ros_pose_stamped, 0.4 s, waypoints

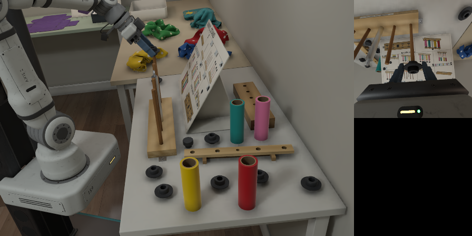R 293 330 238, 56 20 -81, -34 94 0, 48. Camera 734 -673 623, -30 80 -53, 95 29 -9
pose: {position: {x: 0.2930, y: 0.3299, z: 0.2378}, orientation: {x: -0.165, y: 0.936, z: 0.053, w: 0.307}}
gripper: {position: 0.0482}

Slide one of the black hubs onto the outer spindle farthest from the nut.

pose: {position: {x: 0.2919, y: 0.3312, z: 0.0951}, orientation: {x: -0.168, y: 0.935, z: 0.058, w: 0.307}}
gripper: {position: 0.0434}
